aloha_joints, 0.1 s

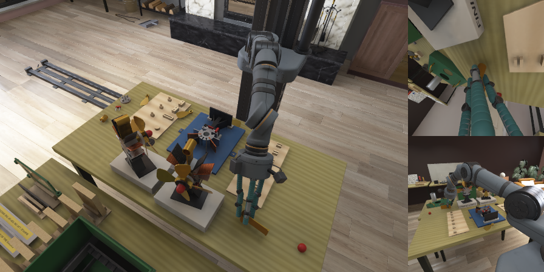R joints -11 -11 64 50 -11 38 81, 830 283 52, 51 20 -83, -77 -32 -55, 30. Torso joints 711. Base. Camera 1177 339 745, -59 -35 -73, -52 85 1
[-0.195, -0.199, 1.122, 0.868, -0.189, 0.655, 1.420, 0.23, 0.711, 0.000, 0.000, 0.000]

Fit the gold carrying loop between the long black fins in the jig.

[-0.142, -0.237, 1.081, 0.855, -0.123, 0.787, 1.159, 0.15, 0.711, 0.000, 0.000, 0.000]
